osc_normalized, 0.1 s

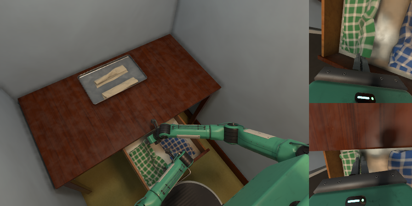R 602 61 759, 22 39 -90, 10 -92 -37, 5. L 387 66 759, 12 38 -92, 4 -93 -37, 3. Base. Camera 308 338 1996, 36 -34 -87, -56 -82 9

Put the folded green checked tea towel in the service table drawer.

[0.003, -0.010, -0.010, 0.000, 0.000, 0.000, 0.93, 0.001, -0.012, -0.010, 0.000, 0.000, 0.000, 1.00, 0.000, 0.000, 0.000]
